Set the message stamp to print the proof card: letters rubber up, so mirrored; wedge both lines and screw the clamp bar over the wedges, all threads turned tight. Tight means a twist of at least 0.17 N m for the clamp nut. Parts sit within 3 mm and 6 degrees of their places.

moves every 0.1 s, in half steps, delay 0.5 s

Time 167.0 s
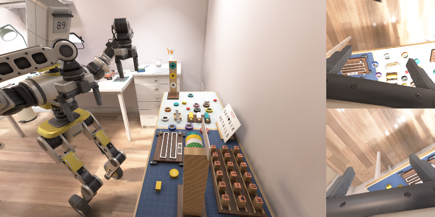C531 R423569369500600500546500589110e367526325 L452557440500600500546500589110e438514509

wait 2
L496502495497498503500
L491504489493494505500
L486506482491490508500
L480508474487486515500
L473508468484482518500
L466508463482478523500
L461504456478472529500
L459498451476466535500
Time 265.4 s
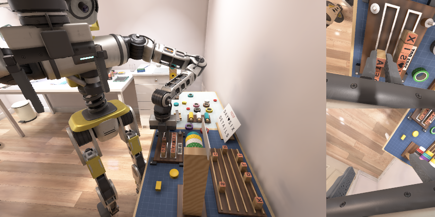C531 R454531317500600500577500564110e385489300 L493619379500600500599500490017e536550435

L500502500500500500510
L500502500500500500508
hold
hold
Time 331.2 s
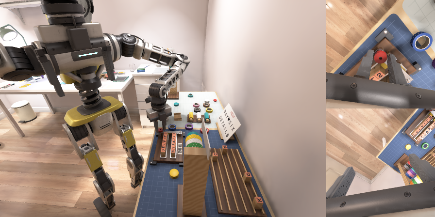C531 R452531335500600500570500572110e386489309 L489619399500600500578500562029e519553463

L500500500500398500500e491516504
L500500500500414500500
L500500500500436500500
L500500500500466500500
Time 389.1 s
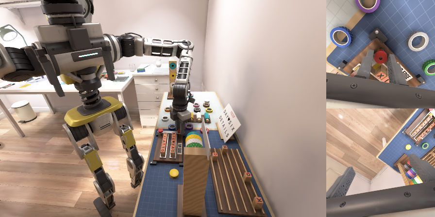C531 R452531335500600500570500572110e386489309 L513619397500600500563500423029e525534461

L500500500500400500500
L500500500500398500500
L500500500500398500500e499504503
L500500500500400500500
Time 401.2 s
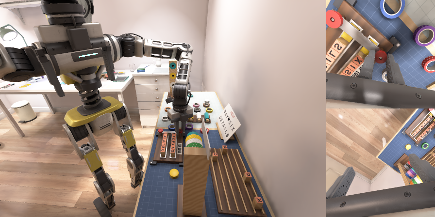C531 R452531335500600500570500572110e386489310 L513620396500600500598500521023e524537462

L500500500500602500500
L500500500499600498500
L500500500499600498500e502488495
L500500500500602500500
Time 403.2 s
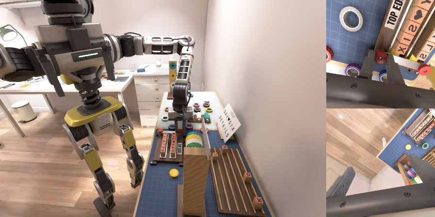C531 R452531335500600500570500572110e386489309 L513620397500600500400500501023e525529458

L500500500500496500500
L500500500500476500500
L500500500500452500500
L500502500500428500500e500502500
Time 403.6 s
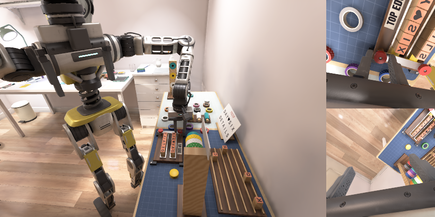C531 R452531335500600500570500572110e386489310 L513620396500600500400500501029e525529458

L500500500500408500500
L501500497500400500500
L500500500500400500500
L501500502500400500500
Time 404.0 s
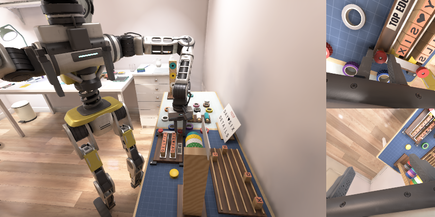C531 R452531335500600500570500572110e386489310 L513620396500600500401500489029e525529458

L500500500500400500500e499506503
L500500500500400500500
L500500500500400500500
L500500500500398500500e499508503
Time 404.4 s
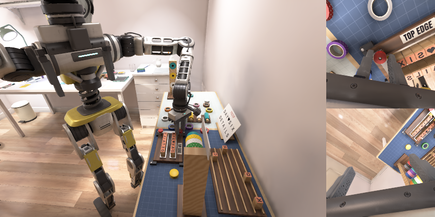C531 R452531335500600500570500572110e386489309 L513620396500600500438500422029e525531459

L500500500500398500500
L500500500500400500500
L500500500500400500500e499504503
L498500501500400500500
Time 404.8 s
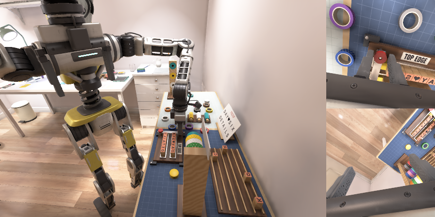C531 R452531335500600500570500572110e386489309 L513620396500600500510500400029e525533460

L500500500500402500500
L500500500500418500500
L500500500500440500500
L500500500500468500500
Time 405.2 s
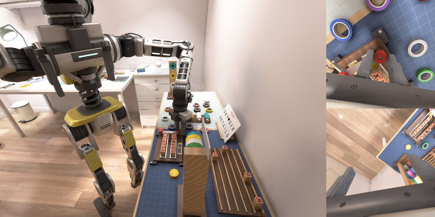C531 R452531335500600500570500572110e386489310 L513620396500600500577500436029e524535461

hold
hold
L500500500500500500471
hold
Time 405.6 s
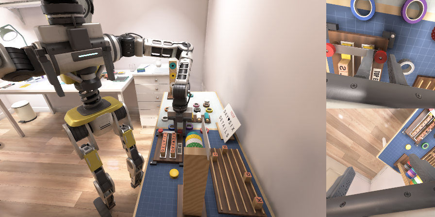C531 R452531335500600500570500572110e386489309 L513620396500600500600500492029e524536462

hold
hold
L500500500500504500500
L500500500500522500500
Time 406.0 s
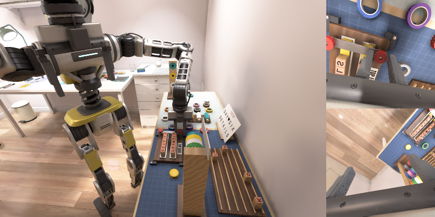C531 R452531335500600500570500572110e386489309 L513620396500600500600500496023e524537462

L500500500500546500500e502490495
L500500500500570500500
L500500500500586500500
L500500500500594500500
L500500500500596500500
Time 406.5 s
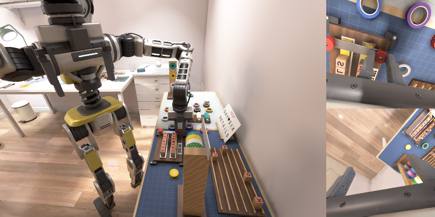C531 R452531335500600500570500572110e386489309 L513620396500600500600500493023e524537462

L500500500500596500500e502488490
L500500500502596499500
L500500500502596499500
L500500500500592500500
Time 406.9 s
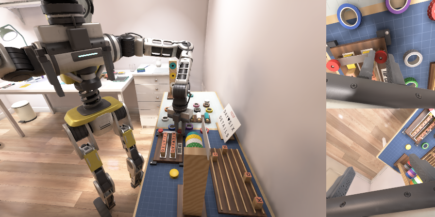C531 R452531335500600500570500572110e386489309 L513620396500600500575500434023e524535461

L500500500500576500500
L500500500500558500500
L500500500500532500500
L500500500500510500500
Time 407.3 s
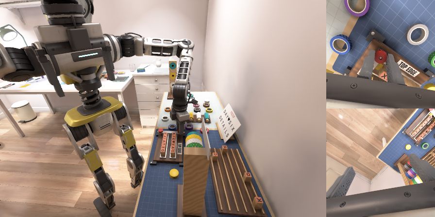C531 R452531335500600500570500572110e386489309 L513620396500600500511500401023e525533460

hold
hold
L500500500500518500500e501490493
L500500500500538500500
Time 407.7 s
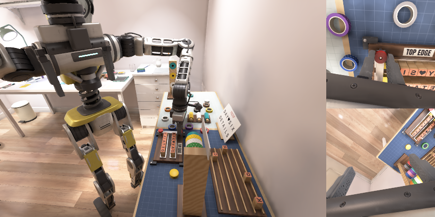C531 R452531335500600500570500572110e386489309 L513620396500600500468500405023e525532460

L500500500500544500500
L500500500500544500500
L500500500500546500500
L500500500500544500500
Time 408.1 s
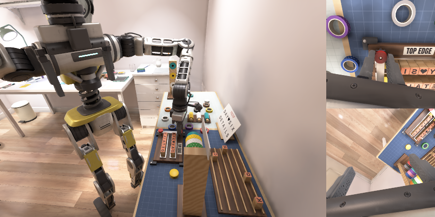C531 R452531335500600500570500572110e386489309 L513620396500600500462500407023e525531459

L500500500500532500500
L500500500500490500500
hold
hold
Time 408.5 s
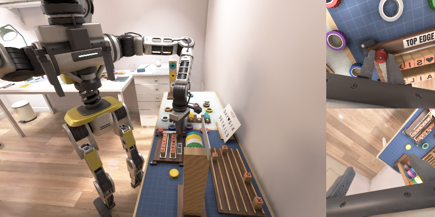C531 R452531335500600500570500572110e386489309 L513620397500600500434500425023e525530459

hold
hold
L500500500500514500500
L500500500500532500500
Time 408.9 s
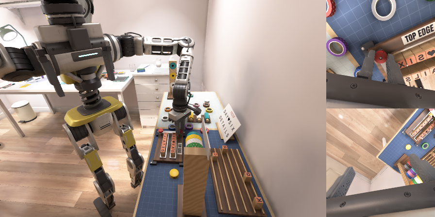C531 R452531335500600500570500572110e386489309 L513620396500600500431500428023e525531459

L500500500500542500500
L500500500500542500500
L500500500500540500500
L500500500500538500500
L498500501500524500500
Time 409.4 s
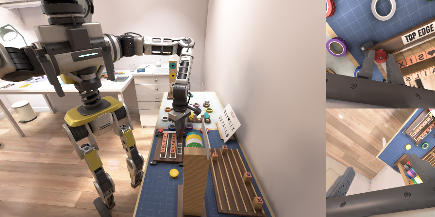C531 R452531335500600500570500572110e386489309 L513620396500600500424500435024e525531459

hold
hold
L500500500500516500500e500494491
L500500500500530500500
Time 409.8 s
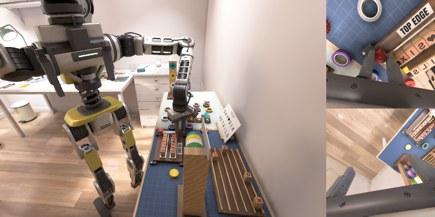C531 R452531335500600500570500572110e386489309 L513620397500600500409500458024e525530459

L499500498500536500500
L499500498500534500500
L498500501500522500500
L498500501500510500500
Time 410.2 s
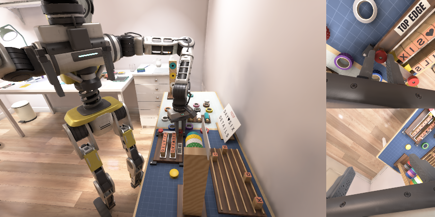C531 R452531335500600500570500572110e386489309 L513620397500600500405500468023e525529458

hold
hold
L497500499501502502510
L497500499501502502505
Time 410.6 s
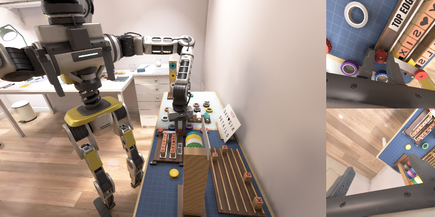C531 R452531335500600500570500572110e386489309 L513620397500600500401500489024e525529458

L502500499500500500500
hold
L501488502
L500466500
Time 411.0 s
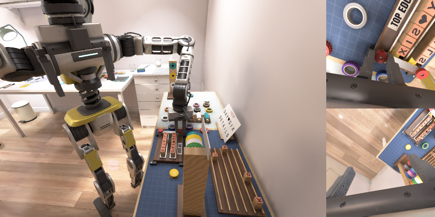C531 R452531335500600500570500572110e386489309 L513620397500600500400500490034e525529458

L498442501
L496422506
L488416518
L478420534e492462545
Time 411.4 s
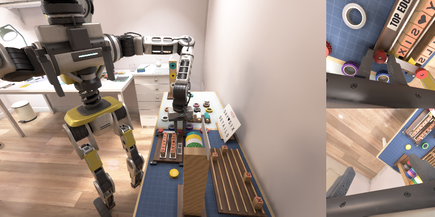C531 R452531335500600500570500572110e386489309 L513619397500600500400500491029e525529458

L468428547e487470556
L463434556
L463440556
L464444553
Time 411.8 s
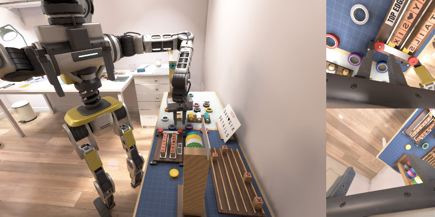C531 R452531335500600500570500572110e386489309 L511603398500600500400500491029e525522465

L470452546
L480466533
L488482518
hold
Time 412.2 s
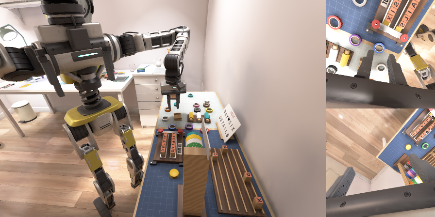C531 R452531335500600500570500572110e386489309 L505590408500600500400500491029e522518475

hold
L500500500
hold
hold
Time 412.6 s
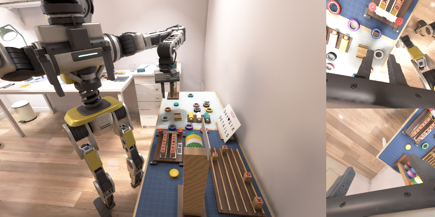C531 R452531335500600500570500572110e386489309 L499580417500600500400500490029e518517487

hold
hold
hold
hold
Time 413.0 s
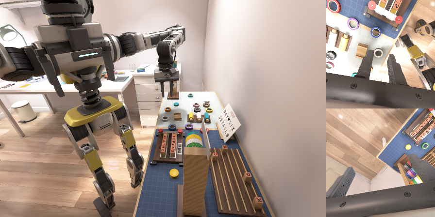C531 R452531335500600500570500572110e386489309 L499580417500600500400500490029e518517487

hold
hold
hold
hold
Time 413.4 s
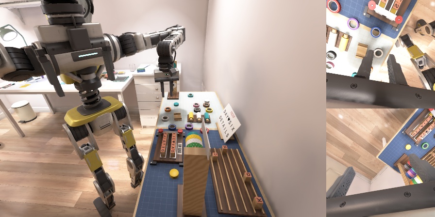C531 R452531335500600500570500572110e386489309 L499580417500600500400500490029e518517487

done
